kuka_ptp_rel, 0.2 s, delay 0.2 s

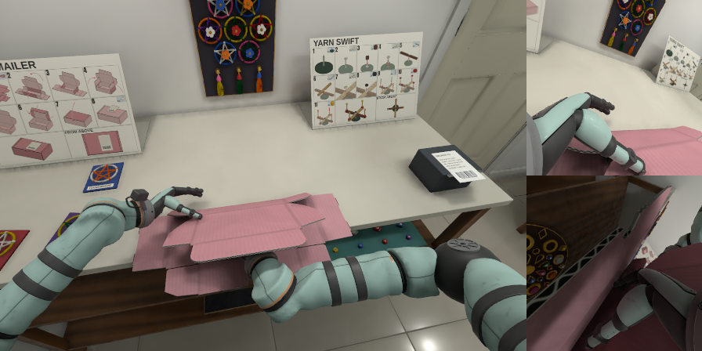R joints 64 29 -86 108 3 -80 35, 498 31 798, 90 -22 -37, 20 98 -8, 81, tips 13 -11 103, 17 85 105, 3 89 105. L joints 26 44 -20 103 76 -46 79, 547 159 836, 8 -91 -42, -95 -20 25, 81, tips 15 12 103, 18 -88 105, 3 -90 106. Torso joints 196. Base. Head 0 35. Camera 175 1 1317, 70 0 -72, 0 -100 0

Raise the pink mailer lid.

R: PTP_REL {A1 0.01, A2 0.03, A3 -0.01, A4 -0.03, A5 -0.02, A6 0.08, A7 0.02}
R: GRIP(70.6)
L: PTP_REL {A1 2.80, A2 -0.67, A3 0.70, A4 -4.08, A5 3.26, A6 2.84, A7 -5.76}
L: SET_thumb({thumb_x -0.6, thumb_y -1.4, thumb_z -0.1})
